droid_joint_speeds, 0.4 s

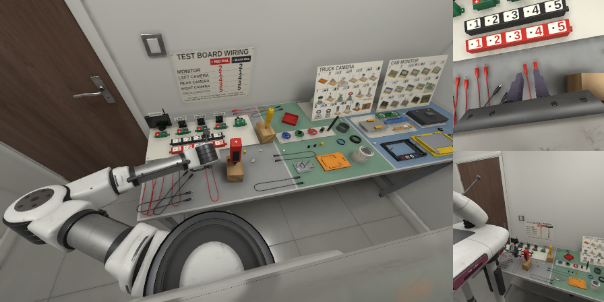R joints -68 88 107 139 -42 -75 96, 664 -2 74, 55 3 -84, 6 -100 0, 22. Torso joints 671. Base. Head -11 52. Camera 243 -15 655, 60 -12 -79, -20 -98 0

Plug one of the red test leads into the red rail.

[0.00, -0.07, 0.14, -0.18, 0.13, 0.14, 0.07, 0.80, 0.000, 0.000, 0.000, 0.000, 0.00, 0.00]
